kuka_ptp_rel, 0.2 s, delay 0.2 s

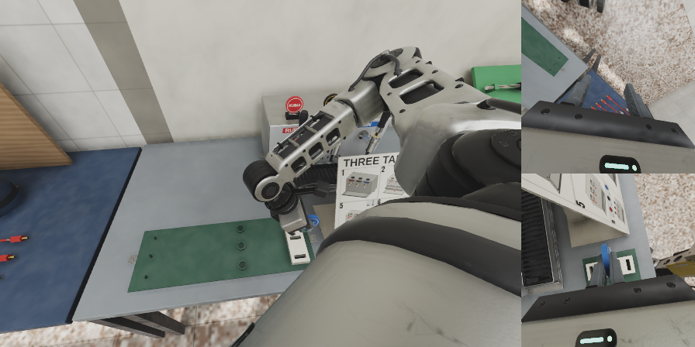R joints 83 59 -122 129 73 -96 21, 216 -316 882, -32 -46 -83, -82 57 0, 7. L joints 117 78 -89 121 110 -110 46, 320 330 1159, 1 0 -100, 0 100 0, 61. Torso joints 469. Base. Head -42 47. Camera 100 -53 1341, 51 -45 -73, -66 -75 0

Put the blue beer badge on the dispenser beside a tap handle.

R: PTP_REL {A1 4.90, A2 5.30, A3 2.12, A4 -2.89, A5 1.15, A6 -3.79, A7 -9.78}
R: GRIP(0.3)
